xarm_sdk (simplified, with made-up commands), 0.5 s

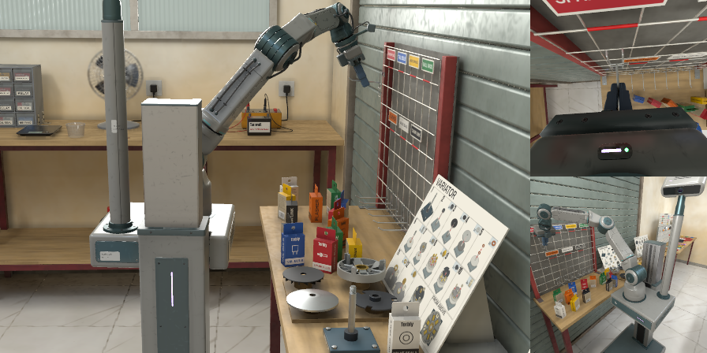R 399 -519 440, 4 -46 -89, -100 -9 0, 3. Base. Camera -1767 -249 674, 97 2 -24, 2 -100 1
arm.set_servo_cartesian([399.1, -519.4, 439.9, 179.9, -27.3, -84.5])
arm.set_gripper_position(20)
base.move(0.0, 0.0, 0.0)

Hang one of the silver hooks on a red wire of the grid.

arm.set_servo_cartesian([399.6, -524.1, 472.7, 179.8, -27.3, -84.5])
arm.set_gripper_position(0)
